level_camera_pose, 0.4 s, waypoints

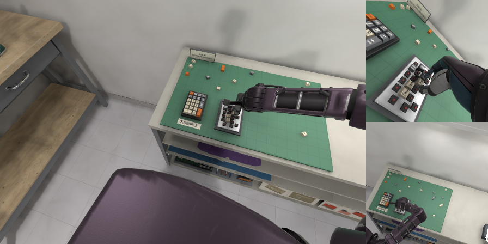R 217 533 330, -3 99 -10, 26 11 96, 11, tips 12 22 105, 13 54 104, 6 36 62, -8 34 55, -18 33 50. Base. Camera 587, 0 89 46, 100 0 0
R554633333497599490526511596011t500500500i500500500m500500500r500500500l500500500 B500500500

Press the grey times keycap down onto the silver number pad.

R554633332498600493526507596014i499508502l501500499
